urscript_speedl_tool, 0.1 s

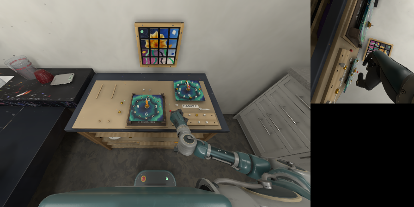R 161 558 320, 57 43 70, -77 -4 64, 15, tips 18 26 107, 17 68 108, 7 44 74, -10 40 66, -21 39 60. Base. Head 0 54. Camera 1454, 0 81 59, 100 0 0

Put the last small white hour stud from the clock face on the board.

speedl(in_tool([-0.028, 0.011, -0.006, 0.26, 0.64, 0.08]), a=5)
rq_move(215)
set_thumb([0.000, 0.000, 0.000])
set_index([0.000, 0.000, 0.000])
set_middle([0.000, 0.000, 0.000])
set_ring([0.000, 0.000, 0.000])
set_little([0.000, 0.000, 0.000])
set_base([0.000, 0.000, 0.00])
set_head([0.00, 0.00])
